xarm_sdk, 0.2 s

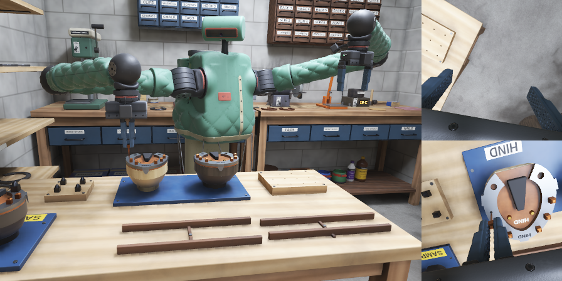R 615 -605 978, 5 -1 -100, 28 96 1, 8. L 734 147 1141, 0 0 -100, 0 100 0, 110. Base. Camera 1479 -758 1198, -87 42 -24, 43 90 2
right.set_servo_cartesian([614.7, -604.6, 977.9, 179.5, 2.9, 164.0])
right.set_gripper_position(58)
left.set_servo_cartesian([734.3, 147.1, 1141.0, 179.8, -0.1, -180.0])
left.set_gripper_position(850)
base.move(0.0, 0.0, 0.0)

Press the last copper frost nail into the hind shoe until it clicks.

right.set_servo_cartesian([614.3, -604.2, 965.9, 179.5, 2.9, 164.0])
right.set_gripper_position(0)
left.set_servo_cartesian([734.4, 147.3, 1140.8, 179.9, -0.1, -180.0])
